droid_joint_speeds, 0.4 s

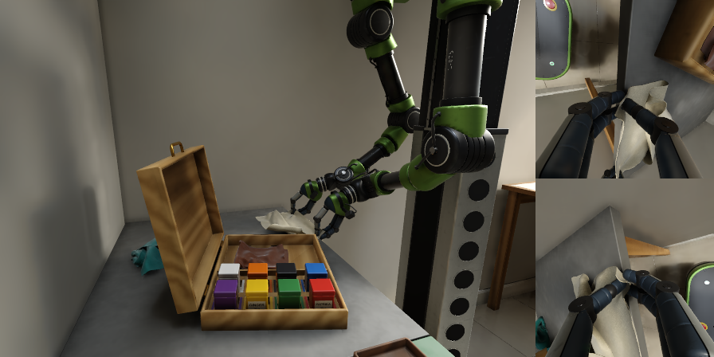R joints -12 -37 94 -129 -25 -56, 326 -252 14, 53 -23 -82, -84 -7 -53, 0, tips 0 -6 146, 12 6 147, -12 7 147. L joints -84 -12 82 -71 -83 -64, 282 -38 14, 51 -2 -86, 85 18 50, 0, tips 0 4 147, 12 -9 148, -12 -7 148. Torso joints 758. Base. Camera 530 827 399, -8 -97 -22, -100 9 0

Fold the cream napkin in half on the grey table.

[0.01, 0.00, 0.00, -0.03, 0.01, 0.02, 1.00, 0.000, 0.031, -0.018, 0.000, -0.023, -0.013, 0.000, -0.031, -0.010, 0.00, 0.00, 0.00, 0.00, 0.00, 0.00, 1.00, 0.000, -0.028, -0.014, 0.000, 0.024, -0.010, 0.000, 0.016, -0.011, 0.000, 0.000, 0.000, 0.000]
